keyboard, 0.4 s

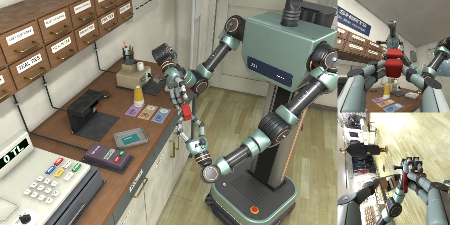R 49 628 922, 34 49 -80, -21 87 45, 61, tips 0 -40 145, 12 38 147, -12 38 147. L 67 709 913, -36 -58 74, 90 -1 43, 29, tips 0 23 145, 12 -23 146, -12 -23 146. Camera 1688, -1 59 80, 100 1 0

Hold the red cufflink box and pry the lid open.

R> d8 r13 s11 k1 q2 l1 L> d1 r1 w1 i2 j1 x15
